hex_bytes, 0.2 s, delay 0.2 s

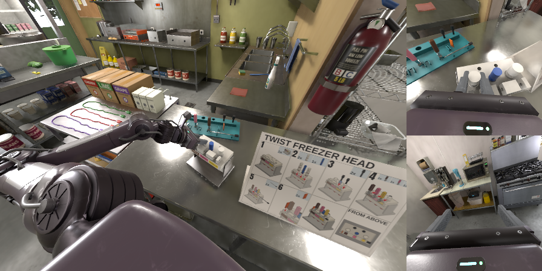R 539 159 -461, 95 26 -17, -23 24 -94, 110. L -3 450 441, 67 61 42, 54 0 -84, 25. Base. Head 40 44. Camera 611, 0 69 72, 100 0 0

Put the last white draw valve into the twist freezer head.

8007FC7FD8008008000008007FC804800800800AA9800800800800800
